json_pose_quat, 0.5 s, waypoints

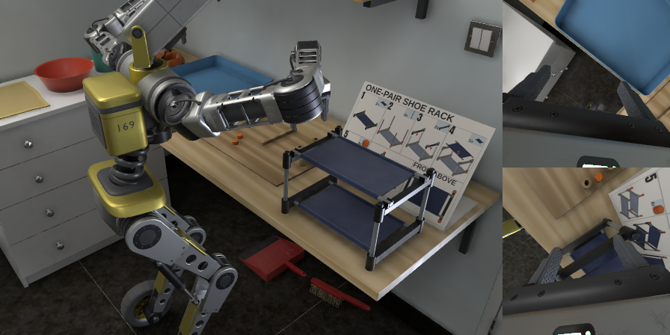R 407 -230 233, 13 7 -99, 97 -19 12, 84. L 344 593 262, 18 23 -96, 55 -83 -10, 110. Base. Camera -345 -1169 859, 43 72 -55, 85 -52 -1
{"right": {"position": [0.407, -0.230, 0.233], "rotation": [0.016, 0.768, 0.636, 0.072], "gripper": 0.084}, "left": {"position": [0.344, 0.593, 0.262], "rotation": [0.086, -0.949, -0.278, -0.122], "gripper": 0.110}, "base": [0.000, 0.000, 0.000]}

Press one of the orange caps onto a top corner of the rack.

{"right": {"position": [0.400, -0.112, 0.206], "rotation": [0.000, 0.829, 0.547, 0.116], "gripper": 0.069}}
